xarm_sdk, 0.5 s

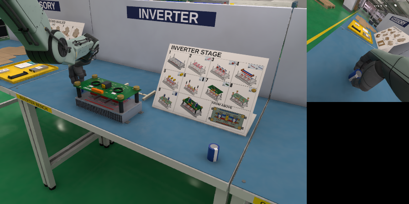R 589 385 44, 0 0 -100, 22 98 0, 25, tips 20 33 148, 31 77 150, 8 77 150, -13 49 77. Base. Camera -117 -542 517, 74 49 -46, 55 -83 0
arm.set_servo_cartesian([588.7, 385.4, 43.6, -180.0, -0.1, 167.5])
arm.set_gripper_position(187)
arm.move_thumb(19.7, 32.6, 148.5)
arm.move_index(30.6, 77.0, 149.7)
arm.move_middle(7.9, 77.3, 149.8)
arm.move_ring(-13.5, 48.6, 76.6)
base.move(0.0, 0.0, 0.0)

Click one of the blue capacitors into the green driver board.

arm.set_servo_cartesian([588.4, 382.5, 87.3, -180.0, 0.0, 166.6])
arm.set_gripper_position(75)
arm.move_thumb(24.3, 73.5, 131.8)
arm.move_index(27.6, 56.0, 142.7)
arm.move_middle(6.7, 55.2, 139.8)
arm.move_ring(-13.5, 49.6, 71.4)
